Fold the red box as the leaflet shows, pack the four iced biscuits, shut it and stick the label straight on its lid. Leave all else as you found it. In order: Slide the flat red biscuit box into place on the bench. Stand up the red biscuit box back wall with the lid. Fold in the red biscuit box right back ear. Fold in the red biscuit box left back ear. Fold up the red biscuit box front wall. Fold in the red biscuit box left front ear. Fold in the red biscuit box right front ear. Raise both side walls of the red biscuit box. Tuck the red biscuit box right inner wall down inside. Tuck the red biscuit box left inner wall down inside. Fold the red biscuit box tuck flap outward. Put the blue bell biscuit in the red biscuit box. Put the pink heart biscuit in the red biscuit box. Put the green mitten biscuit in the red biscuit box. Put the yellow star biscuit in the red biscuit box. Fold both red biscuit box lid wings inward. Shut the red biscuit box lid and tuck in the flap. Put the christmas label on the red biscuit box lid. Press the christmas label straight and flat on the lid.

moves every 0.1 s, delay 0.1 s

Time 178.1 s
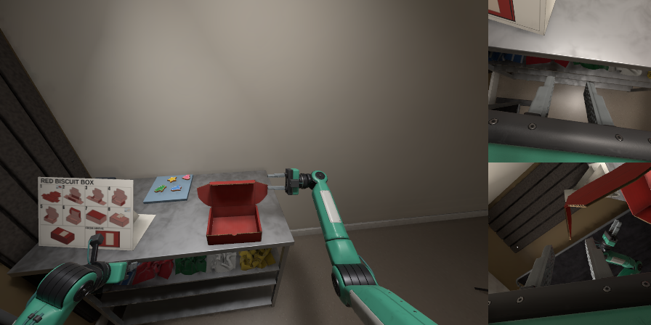C531 R525612393400501496503591458042e579635306 L396650323496582557600500507040e374638208

Le499497494
R501500500500500500503 L500500500
R501500500
R501499498500500500497
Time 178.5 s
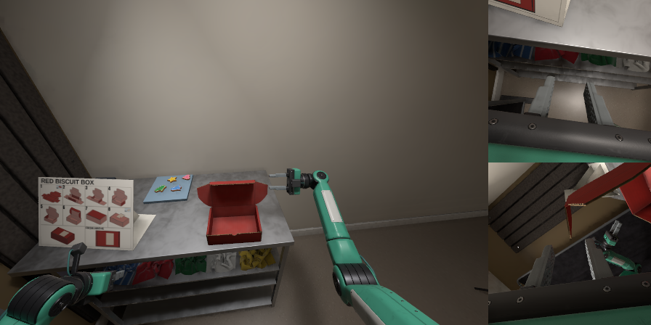C531 R527612393400501496503591458043e580635306 L390651319496582557600500508040e373635201

hold
hold
hold
hold
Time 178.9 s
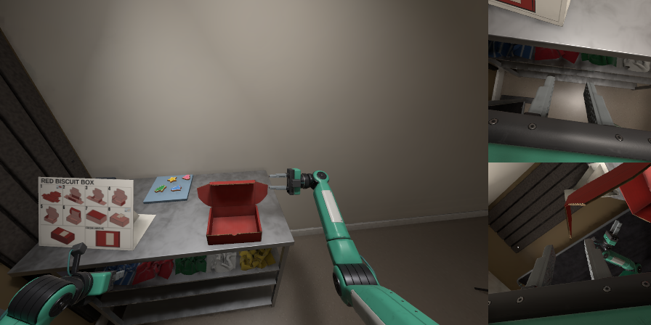C531 R527612393400501496503590458040e580635306 L390651319496582557600500508040e373635201

hold
hold
R501499498
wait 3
R501498499 L500498499
R501494499e501494501 L500494499e500496502
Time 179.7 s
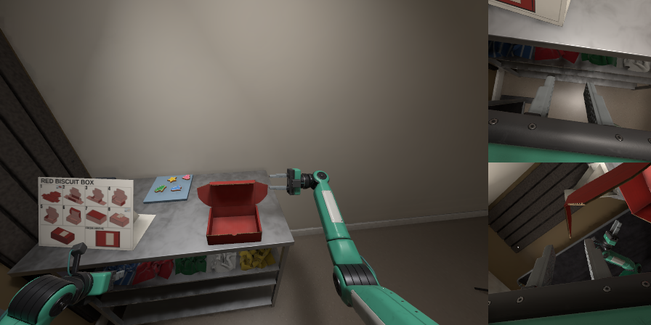C531 R527612393400501496503590457040e580635306 L390651319496582557600500508040e373635201

R501488499e501488501 L501488499e500490502
R501483498e500482501 L501484499e500484502
R501479498e500479501 L501480499e499480502
R501476499e500477502 L500475499e498479503
